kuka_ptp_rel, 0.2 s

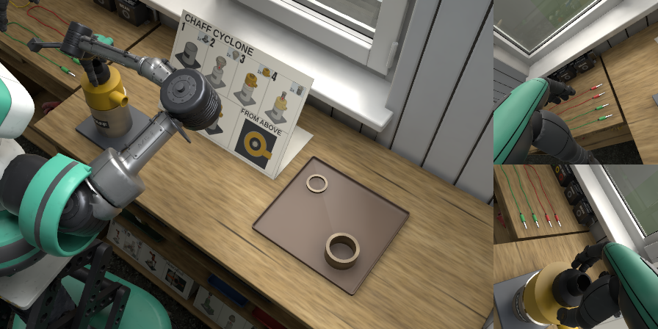R joints 123 28 -101 115 77 -64 66, 447 48 230, 1 -1 -100, 88 47 0, 63, tips 15 8 124, 23 85 125, 6 86 125, -10 41 63, -22 40 57. L joints 114 74 -74 123 83 -90 47, 452 258 332, 0 0 -100, -100 0 0, 96, tips 15 12 123, 21 -106 124, 4 -106 125, -13 -107 122, -28 -104 102. Torso joints 230. Base. Camera -297 -750 1262, 52 26 -82, 45 -89 0

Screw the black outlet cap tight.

R: PTP_REL {A1 -5.33, A2 3.96, A3 3.61, A4 -3.21, A5 10.56, A6 6.95, A7 -30.35}
R: GRIP(62.7)
R: SET_ring({ring_x 0.0, ring_y 0.4, ring_z 1.9})
L: PTP_REL {A1 -0.01, A2 -0.11, A3 -0.02, A4 -0.13, A5 -0.03, A6 -0.01, A7 -0.03}
